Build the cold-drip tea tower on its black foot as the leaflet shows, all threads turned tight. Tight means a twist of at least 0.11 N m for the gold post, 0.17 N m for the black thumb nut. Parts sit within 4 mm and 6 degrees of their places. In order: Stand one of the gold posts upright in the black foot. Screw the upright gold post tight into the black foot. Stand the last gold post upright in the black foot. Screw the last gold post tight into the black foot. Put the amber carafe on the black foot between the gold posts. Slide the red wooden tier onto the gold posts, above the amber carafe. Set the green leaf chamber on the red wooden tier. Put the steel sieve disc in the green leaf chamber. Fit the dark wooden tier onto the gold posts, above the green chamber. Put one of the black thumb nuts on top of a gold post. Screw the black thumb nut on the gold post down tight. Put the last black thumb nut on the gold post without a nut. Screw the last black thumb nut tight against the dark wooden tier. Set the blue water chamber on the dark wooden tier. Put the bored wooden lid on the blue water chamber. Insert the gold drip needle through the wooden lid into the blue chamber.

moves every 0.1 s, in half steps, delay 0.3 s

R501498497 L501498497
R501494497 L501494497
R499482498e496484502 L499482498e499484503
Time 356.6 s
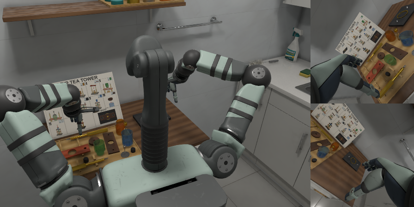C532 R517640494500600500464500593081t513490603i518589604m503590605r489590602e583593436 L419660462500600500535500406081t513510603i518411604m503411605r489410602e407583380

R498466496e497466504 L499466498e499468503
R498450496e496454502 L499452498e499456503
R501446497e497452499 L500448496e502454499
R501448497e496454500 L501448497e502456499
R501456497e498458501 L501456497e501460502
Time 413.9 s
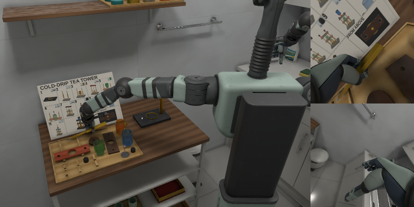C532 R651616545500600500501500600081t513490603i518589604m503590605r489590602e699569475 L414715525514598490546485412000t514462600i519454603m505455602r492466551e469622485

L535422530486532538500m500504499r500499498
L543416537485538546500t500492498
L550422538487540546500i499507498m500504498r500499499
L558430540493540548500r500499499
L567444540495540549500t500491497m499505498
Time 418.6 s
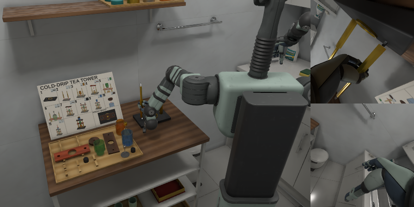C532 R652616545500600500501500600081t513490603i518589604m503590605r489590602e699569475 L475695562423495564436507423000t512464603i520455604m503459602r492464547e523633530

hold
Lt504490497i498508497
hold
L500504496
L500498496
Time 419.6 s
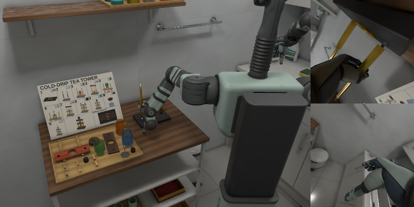C532 R652616545500600500501500600081t513490603i518589604m503590605r489590602e699569475 L475695562423495564436506424000t512465603i519455604m503459601r492464547e524633530

hold
L499498498498500501500
L499500498496500506500
L499500498495500512500t500490496i498508496
hold
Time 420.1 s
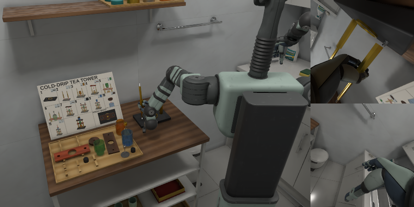C532 R652616545500600500501500600081t513490603i518589604m503590605r489590602e699569475 L475694562423495564436506424000t513464603i519455604m503460601r492464547e524633531

hold
hold
L498498496
hold
L499500498
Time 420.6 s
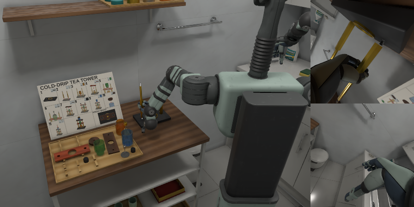C532 R652616545500600500501500600081t513490603i518589604m503590605r489590602e699569475 L475695562424492564436501423000t513464603i519456603m503461600r492464547e524632531

L499502498
L499504498t499490496i499507498m501504498
L499504498
hold
hold
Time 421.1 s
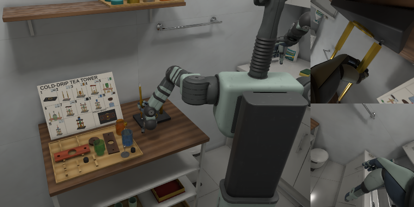C532 R652616545500600500501500600081t513490603i518589604m503590605r489590602e699569475 L475695562424492564436501423000t512464603i519456604m504461600r492464547e524633530

Lm500503498
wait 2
L501500497
L501496497
L502496499500500504500
L502496499503500510500
hold
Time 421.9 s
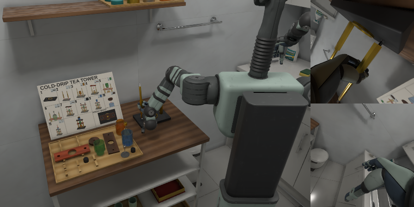C532 R652616545500600500501500600081t513490603i518589604m503590605r489590602e699569475 L475695562424493564436501423000t513464603i519456604m504461601r492464547e523633530

hold
hold
L499498503t498490496
L496498506
L497502504m500503499
L499504498i498508497
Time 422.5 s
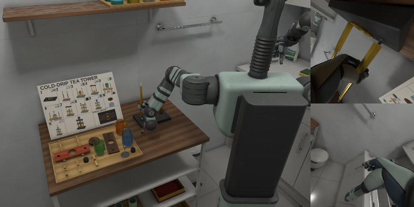C532 R652616545500600500501500600081t513490603i518589604m503590605r489590602e699569475 L475695562424489564436499423000t513464603i519456604m504461601r492464547e523633530

L501504497
hold
Lt499489496i499508496
hold
hold
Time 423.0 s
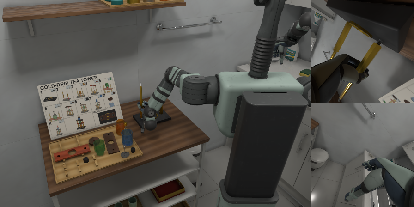C532 R652616545500600500501500600081t513490603i518589604m503590605r489590602e699569475 L475696563424489564436499423000t512464603i518456604m504461601r492464547e522634530

L499500498
L499504498m500504498
L500506496
L502506495
L502502495
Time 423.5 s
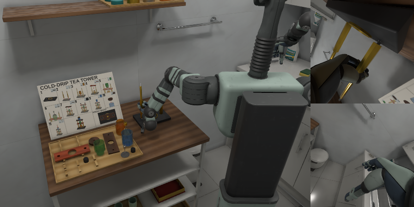C532 R652616545500600500501500600081t513490603i518589604m503590605r489590602e699569475 L475696563424489564436499423000t512464603i519457603m504461601r492464547e522634530

Lt502484493i499504499m500501500
hold
Li499505498
Lt501488495i499505498
Lt500496499i500502500
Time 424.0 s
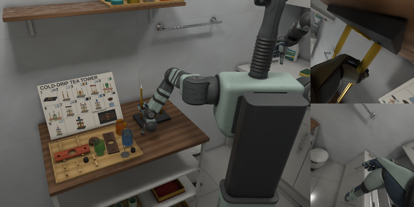C532 R652616544500600500501500600081t513490603i518589604m503590605r489590602e699569475 L475697562424488564436499423000t513464603i519457604m504461602r492464546e522635530

Lt500501500i500499500m500499500
L496496502
L496494502t500500499i500499499m500498500
hold
L496494502t499502500i500497500m500496500
L496492502t499508501i500492501m500490502r500501502
Lt499514501i500488501m500485503r500502506
L496494500t499514501i500488501m501485503
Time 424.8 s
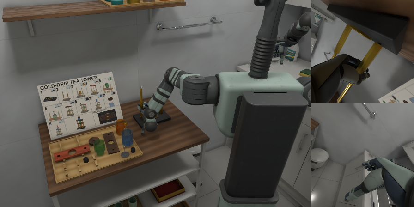C532 R652616545500600500501500600081t513490603i518589604m503590605r489590602e699569475 L475697562424488564436499423000t514467603i520455604m504459602r492464546e522635530

L496494500t500508501i500491501m501490502r500500508
L496492502500496500500t500503500m501494501r500500508
L499488503499490498500r500500508e497480504
L503470501496486496500r500500507
L506448499494484492500r500499506
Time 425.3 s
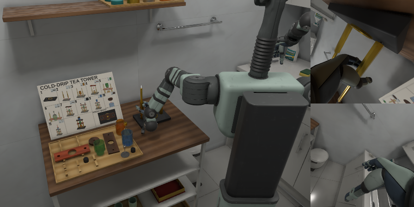C532 R652616544500600500501500600081t513490603i518589604m503590605r489590602e699569475 L475696562424488564436499423028t512482605i520441605m505441605r492466552e523634530

L510428497489486483500
L513422491484486472500r500500498
L513418489479484466500r500501496
L510424488478480464500r500501496
L504446491483482470500
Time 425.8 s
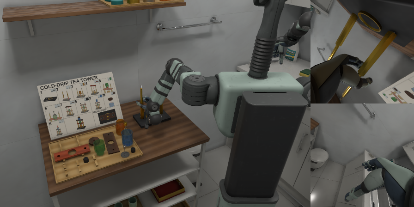C532 R652616545500600500501500600081t513490603i518589604m503590605r489590602e699569475 L477685562417499555445499417030t512482604i520440605m505439605r492466560e526614533

L502468495489488479500
L496482497492490484500
L496486497492490484500
L498486496492490484500e341474374
L503484496494492483500e347510359
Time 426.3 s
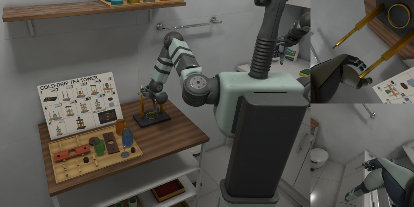C532 R652616544500600500501500600081t513490603i518589604m503590605r489590602e699570475 L480673559414527542456499410030t512482604i520440605m505439605r492467556e518588525

L504486500493492481500e360554357
L504492500491492478500e386586374
L500496500491490478500e429586415
L497496499491490478500
L496494500489488474500
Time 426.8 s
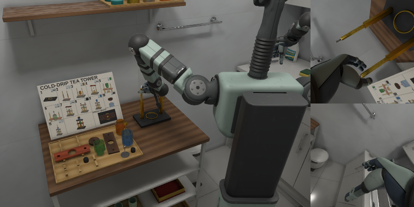C532 R652616544500600500501500600081t513490603i518589604m503590605r489590602e699570475 L482669560417545534462500407030t512482604i520440605m505439605r492467556e474591488

L496492500488482462500
L496492500486476449500
L493490499486472440500
L491492500489472436500
L491494500491472433500
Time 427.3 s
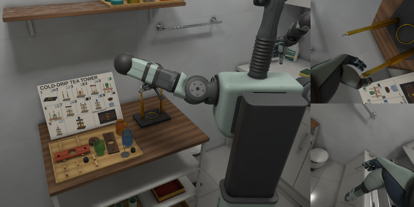C532 R652616545500600500501500600081t513490603i518589604m503590605r489590602e699569475 L482669561431569519473500404030t512482604i520440605m505439605r492467556e470598481

L491496500496472433500
L490496498499472431500
L490496498503462443500
L494498496505436469500
L499498498503414492500
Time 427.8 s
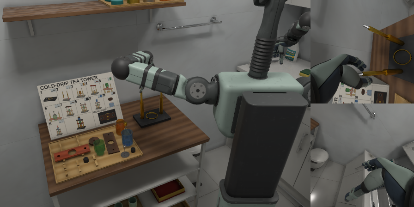C532 R652616545500600500501500600081t513490603i518589604m503590605r489590602e699570475 L481668561480598501498500400030t512482604i520440605m505439605r492467556e466605474

L505498497503404501500
L506498499504404503500
L504498500503402501500e585426616
L502498499503398501500e612426621
L499498498503394501500e634436617
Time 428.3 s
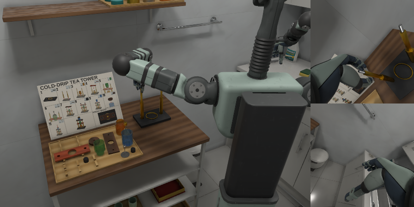C532 R652616545500600500501500600081t513490603i518589604m503590605r489590602e699570475 L480668560501600499560499420030t512482604i520440605m505439605r492467556e474591487

L499496498504394503500e638458603
L502494499504396503500e631488589
L502496499503394501500e615516579
L501498497503396501500e600540571
L501498497500396500500e586564565
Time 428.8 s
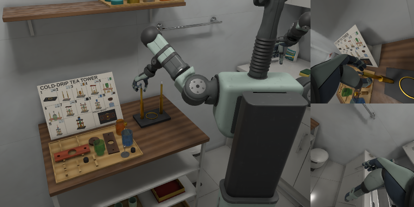C532 R652616545500600500501500600081t513490603i518589604m503590605r489590602e699569475 L480669560501600499600499500030t512482604i520440605m505439605r492467556e505578514

L501498497500402500500e571582556
L502500499502406499500
L503500501504408498500e529600535
L504500500504406498500e501584520
L502494495500428500500
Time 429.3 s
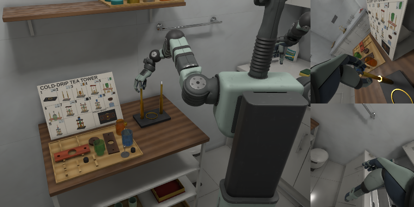C532 R652616545500600500501500600081t513490603i518589604m503590605r489590602e699569475 L479668559500600499567501574030t512482604i520440605m505439605r492467556e523590527

L501496493497464499500
hold
hold
hold
hold
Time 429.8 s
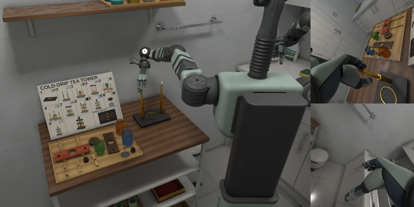C532 R652616544500600500501500600081t513490603i518589604m503590605r489590602e699570475 L479668560500600499507501600030t512482604i520440605m505439605r492467556e525607532

hold
L499500494
hold
hold
Li500501500m500501500
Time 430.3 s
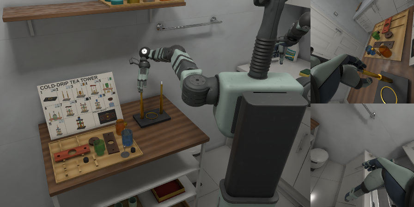C532 R652616545500600500501500600081t513490603i518589604m503590605r489590602e699570475 L480668560501600499507501600030t512482604i520440605m505439605r492467556e525607532

L502498495501504502500t500496500i500504500m500504500
L504498491501508502500t500495500i500505500m500505500
L505498493500508500500i500505500m500505500
L502498495500508500500t500496500i500506500m500505500
L500498496500510500500t500496500i500506500m500505500
L500500496500510500500i500506500m500505500
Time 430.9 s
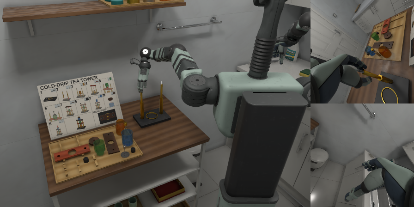C532 R652616545500600500501500600081t513490603i518589604m503590605r489590602e699570475 L480668559500600499511501599021t513478604i520444606m505444605r492467556e526605532

L501500497500510500500t500496500i500505500m500505500
L501498497502510499500t500496500
L501498497502510499500t500496500
L501500497500516500500t500498499i500503499m500502499
L497500495500544500500t500494498i499506498m500503498r500500498
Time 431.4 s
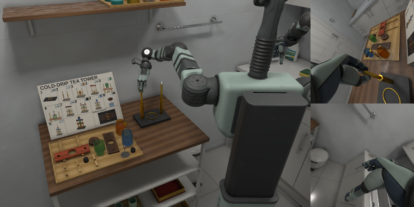C532 R652616545500600500501500600081t513490603i518589604m503590605r489590602e699570475 L480668559500600500520500598009t513472604i520451606m505451606r492467556e526603531

L497500495500578500500t500495498
L499498494498600501500t501493498m500503499r500500497
L500498496498608501500t501491497i499505498
L499498498500612500500t500489496i499506498m499503499r500500498e484410450
L499498498500610500500t499487495i499508497m499503498r500500498
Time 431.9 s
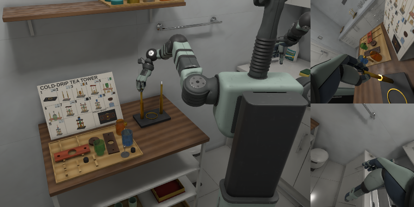C532 R652616545500600500501500600081t513490603i518589604m503590605r489590602e699570475 L480668559501600499565500576005t513471604i520453606m505454604r492467554e524588527

L498498496500610500500t499487495i498509497m500504498r500500498
L498498496500610500500t499487495i498509496m500505497r500500498
L498498496499610498500t499486495i497510496r500500498
L498498496499612498500m500506497r500500498
L498498496500612500500
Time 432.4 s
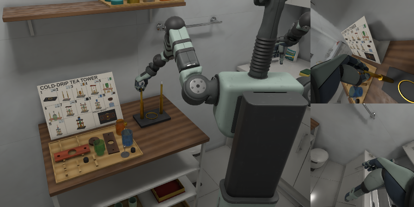C532 R652616545500600500501500600081t513490603i518589604m503590605r489590602e699569475 L481669559500600500599500486004t514469603i520453606m505454604r492467551e518569513

L498498496498610501500
L499498498498612501500t499487496m500506498r500499499
L499498498497612499500
L499498498499612498500t498490496i498509497m500505498
L501498497499614498500t498492497i499507497m500503498r500499499
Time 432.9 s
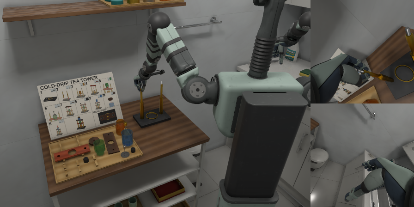C532 R652616545500600500501500600081t513490603i518589604m503590605r489590602e699569475 L481669559500600499551499414004t514469604i520452606m505454604r492466549e503564498

L501498497498614501500t497495498i499506498m500502499
L502498499498614501500
L504498498499612498500t498493497i498507498r499499499
L503498496499612498500t498491497m500503499
L503498496497612499500
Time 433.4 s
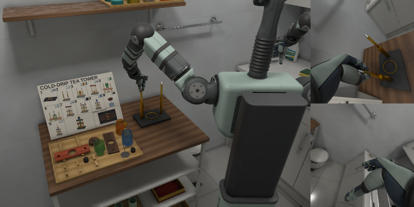C532 R651616545500600500501500600081t513490603i518589604m503590605r489590602e699569475 L481669559500600500454500411004t513470604i521453606m505454605r492465547e487572490

L503498496497614499500t499490497
L503498496497614499500
L500498496499610498500e512578552
L502498495499610498500t498492497m500502499
L503498496497612499500t498493498i499506498
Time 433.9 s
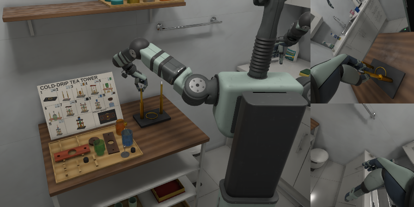C532 R651616545500600500501500600081t513490603i518589604m503590605r489590602e699569475 L480668559501600500400501492004t513471604i520454606m505454605r491464546e484590502

L503498496498612501500t498496499i499504499m500501500r500500501e553534556
L503498496498612501500e561506550
L503498496500612500500t499496499r501501502
L503498496500610500500t499497499e556494537
L501498497500594500500i499503499r500501502
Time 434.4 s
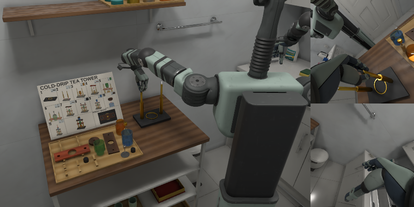C532 R652616545500600500501500600081t513490603i518589604m503590605r489590602e699569475 L480668559501600500439500579005t512471604i520453606m505454605r491464547e491605516

L503498496499572498500t499497499m501500500e542492522
L500500496499558498500t499498499i499503498r500500502e541494520
L501498497500554500500e549496522
L501498497500538500500t500497499e540500518
L503498496500516500500t501494498i499504498m499501499
